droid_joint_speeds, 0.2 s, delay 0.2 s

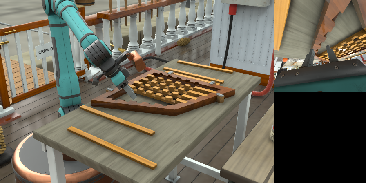R joints 49 -16 123 37 68 -89, 452 -254 75, 51 27 -82, -46 89 0, 40. Camera 742 -1417 625, -20 89 -41, 98 22 -1

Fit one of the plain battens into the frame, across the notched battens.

[0.10, -0.11, 0.08, -0.08, -0.37, 0.54, 0.63]
